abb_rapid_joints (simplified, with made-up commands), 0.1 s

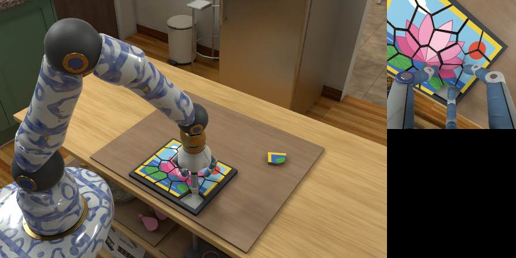R joints 64 20 29 126 -1 32 47, 368 -223 48, 16 10 -98, 10 -99 -9, 56, tips 0 -36 146, 31 17 147, -31 18 147. Torso joints 504. Base. Camera -230 -684 828, 62 48 -62, 60 -80 -2
MoveAbsJ [64.4,20.2,28.5,125.7,-0.7,32.3,47.5], v10, fine, tool0;
g_MoveTo 55.7;
Set_thumb [0.0,-35.9,146.5];
Set_index [31.0,17.2,147.0];
Set_middle [-31.4,18.0,146.9];
Set_torso [504.4];
Set_base [0.0,0.0,0.0];

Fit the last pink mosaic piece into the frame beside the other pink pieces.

MoveAbsJ [66.1,18.8,30.7,124.0,0.0,36.5,43.1], v150, fine, tool0;
g_MoveTo 65.0;
Set_thumb [0.0,-40.4,146.5];
Set_index [35.9,20.1,147.0];
Set_middle [-35.1,20.9,146.9];
